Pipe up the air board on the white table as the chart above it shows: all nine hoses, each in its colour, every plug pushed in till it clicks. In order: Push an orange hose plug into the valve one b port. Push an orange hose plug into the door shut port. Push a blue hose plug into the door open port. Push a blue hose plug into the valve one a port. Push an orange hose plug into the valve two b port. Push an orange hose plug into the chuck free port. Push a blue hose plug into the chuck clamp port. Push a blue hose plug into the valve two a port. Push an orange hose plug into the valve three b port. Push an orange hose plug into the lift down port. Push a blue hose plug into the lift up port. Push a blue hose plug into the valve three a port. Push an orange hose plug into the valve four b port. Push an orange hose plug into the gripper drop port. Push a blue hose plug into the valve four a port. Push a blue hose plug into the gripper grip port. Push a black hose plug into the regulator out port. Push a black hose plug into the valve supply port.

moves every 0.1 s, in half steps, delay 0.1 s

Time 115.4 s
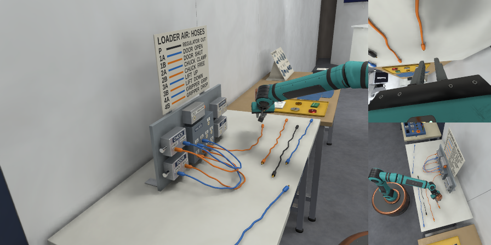C520 R595639615508571570401500512024

R513516525500508500500
R526538549500516500500
R535566568500524500500
R532578564500524500500
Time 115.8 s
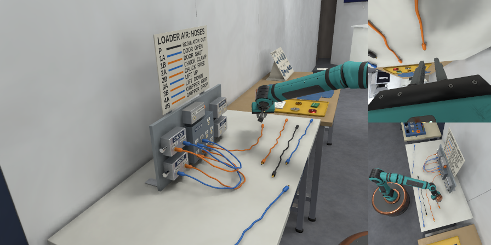C520 R597643620512571570402500517024

R525574542500520500500
R513562521502512500500
R505544505502506499500
R502530499
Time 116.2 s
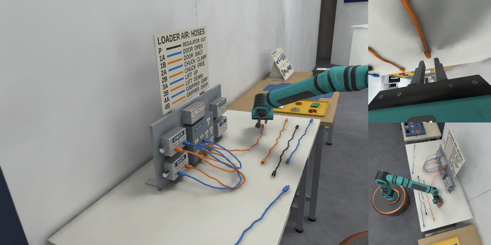C520 R601656627520571568404500528024

R501516498
hold
hold
hold
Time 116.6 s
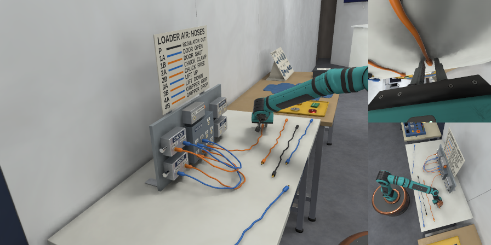C520 R601659627520571568404500528024

hold
hold
R499498498
hold
hold
R499496498500500500476
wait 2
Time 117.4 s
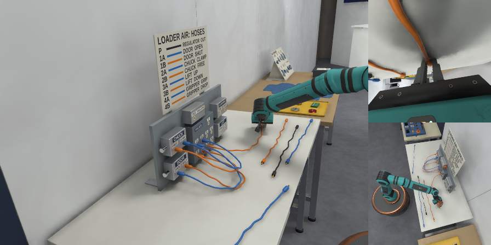C520 R601659627520571568404500528014

hold
R499484496500496500500
R496462495500490500500
R486442481500480500500
R471438462501468502500
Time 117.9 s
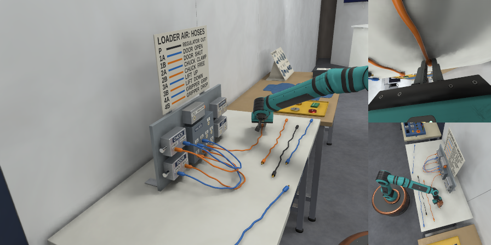C520 R600654626517571569403500523014

R455450443500458502500
R446464431500452502500
R441478427500450500500
R440482425500450500500
